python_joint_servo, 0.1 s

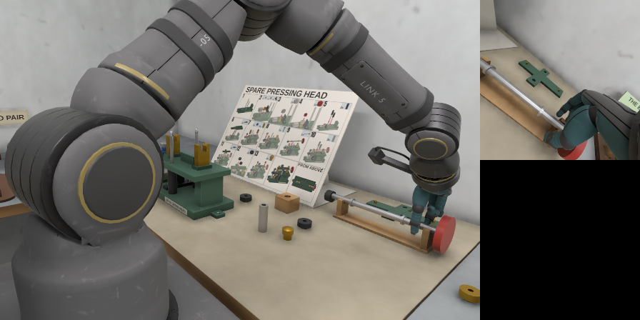R joints -10 41 -35 95 77 32 -67, 588 -101 864, 1 12 -99, 100 -7 1, 20, tips 13 17 105, 13 62 105, 5 36 62. Torso joints 511. Base. Camera -16 -294 1117, 63 73 -25, 76 -64 3
arm.servo_j([-0.172, 0.715, -0.609, 1.657, 1.335, 0.558, -1.161])
arm.gripper.move(0.020)
arm.move_thumb(0.013, 0.017, 0.105)
arm.move_index(0.013, 0.062, 0.105)
arm.move_middle(0.005, 0.036, 0.062)
torso.move(0.511)
base.move(0.000, 0.000, 0.000)

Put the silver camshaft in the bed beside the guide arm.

arm.servo_j([-0.154, 0.734, -0.583, 1.659, 1.373, 0.542, -1.203])
arm.move_middle(0.005, 0.036, 0.063)
